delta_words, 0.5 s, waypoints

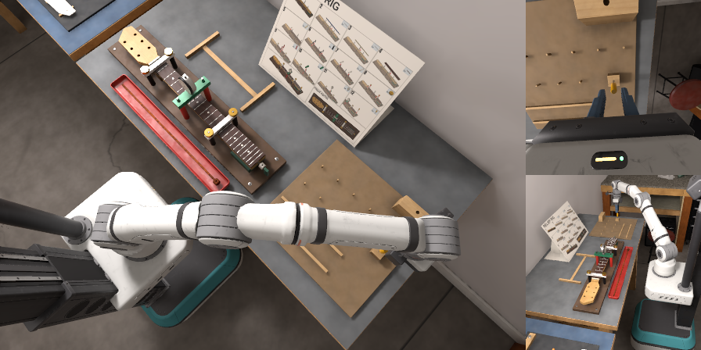R 294 794 65, 0 100 0, 70 0 -71, 28. Camera 891, -2 95 31, 100 2 0

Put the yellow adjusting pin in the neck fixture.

R left 1 down 35 near 1
